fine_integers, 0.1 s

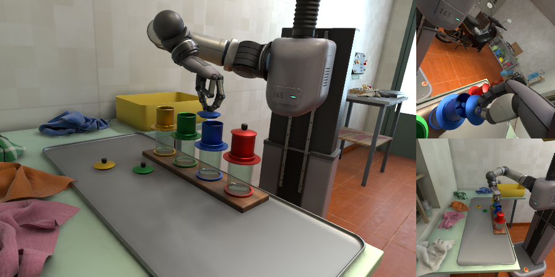R 384 -85 204, -1 6 -100, -17 98 6, 5, tips 13 30 104, 20 46 105, 5 50 105, -8 35 48. Base. Camera 910 288 327, -78 -55 -30, -59 81 6
38388,-8478,20373,2724,-31266,-999,508,1275,3048,10421,1969,4623,10487,465,5008,10500,-810,3487,4810,0,0,0

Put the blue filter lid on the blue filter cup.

36815,-8276,19529,2470,-31293,-1007,0,1361,4194,10040,1863,4058,10302,522,4326,10214,-808,3510,4779,-12,7,0
